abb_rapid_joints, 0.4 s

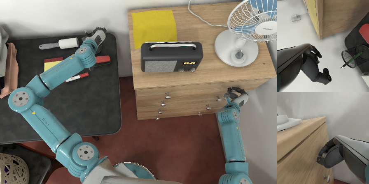R joints 84 7 -76 47 14 -43 130, 821 -56 62, 56 55 -62, 70 -71 0, 13, tips 15 32 123, 20 54 121, 5 65 125. L joints 71 94 -57 106 31 -53 2, 543 647 214, 18 85 -50, -98 21 0, 28, tips 16 -17 106, 16 -77 108, 6 -44 74. Torso joints 154. Camera 236 86 1059, 25 21 -95, 64 -77 -1
T_ROB_R: MoveAbsJ [84.1,6.8,-75.6,47.2,13.5,-42.6,129.9], vmax, fine, tool0;
T_ROB_R: g_MoveTo 12.8;
T_ROB_R: Set_thumb [15.3,31.6,122.8];
T_ROB_R: Set_index [19.8,54.1,120.6];
T_ROB_R: Set_middle [5.3,64.6,125.0];
T_ROB_L: MoveAbsJ [71.5,94.0,-56.6,105.8,30.5,-52.5,2.1], vmax, fine, tool0;
T_ROB_L: g_MoveTo 28.1;
T_ROB_L: Set_thumb [15.9,-17.3,106.4];
T_ROB_L: Set_index [16.3,-77.0,107.6];
T_ROB_L: Set_middle [6.3,-43.7,73.9];
Set_torso [154.4];

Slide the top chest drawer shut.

T_ROB_R: MoveAbsJ [85.7,0.2,-75.3,34.7,15.1,-36.8,127.3], vmax, fine, tool0;
T_ROB_R: g_MoveTo 0.2;
T_ROB_R: Set_thumb [19.0,63.3,107.8];
T_ROB_R: Set_index [20.0,44.4,117.1];
T_ROB_R: Set_middle [4.3,53.2,119.9];
T_ROB_L: MoveAbsJ [71.5,93.6,-56.6,105.3,30.5,-52.4,1.8], vmax, fine, tool0;
T_ROB_L: g_MoveTo 27.9;
T_ROB_L: Set_thumb [15.8,-17.0,106.3];
T_ROB_L: Set_index [15.7,-76.7,106.9];
T_ROB_L: Set_middle [6.3,-43.7,74.0];
